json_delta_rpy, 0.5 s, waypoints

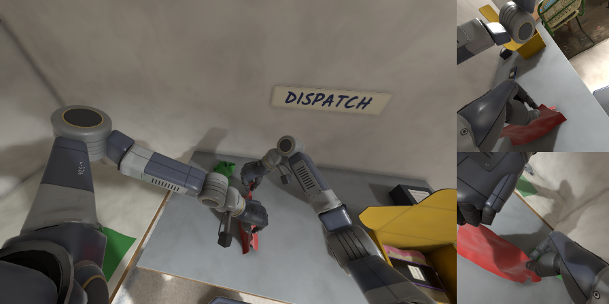R 511 -1 139, 0 0 -100, -15 99 0, 0, tips 15 39 125, 16 52 126, 7 45 62, -10 43 56, -22 42 51. L 350 -22 138, 0 0 -100, -19 98 0, 0, tips 15 -38 125, 16 -53 126, 7 -45 63, -10 -43 56, -22 -42 51. Base. Head 10 42. Camera 117 15 685, 73 13 -67, 17 -98 0

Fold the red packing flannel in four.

{"right": {"position": {"x": 2.9, "y": 28.9, "z": 29.1}, "rotation": {"roll": 0.0, "pitch": 0.1, "yaw": -5.1}, "thumb": {"thumb_x": 0.9, "thumb_y": 13.9, "thumb_z": -4.7}, "index": {"index_x": 1.8, "index_y": -11.7, "index_z": -3.9}, "middle": {"middle_x": 0.0, "middle_y": 0.0, "middle_z": 0.4}, "ring": {"ring_x": -0.4, "ring_y": -0.4, "ring_z": 0.0}, "little": {"little_x": 0.6, "little_y": -0.4, "little_z": 0.3}}, "left": {"position": {"x": 0.8, "y": 42.4, "z": 27.6}, "rotation": {"roll": -0.1, "pitch": 0.4, "yaw": -5.1}, "thumb": {"thumb_x": 1.0, "thumb_y": -12.7, "thumb_z": -4.8}, "index": {"index_x": 2.1, "index_y": 13.2, "index_z": -4.8}, "middle": {"middle_x": 0.0, "middle_y": 0.0, "middle_z": -0.1}, "ring": {"ring_x": -0.1, "ring_y": 0.4, "ring_z": -0.1}, "little": {"little_x": 0.4, "little_y": -0.1, "little_z": 0.1}}, "base": {"forward": 0.1, "left": 0.2, "turn_left": 0.0}}
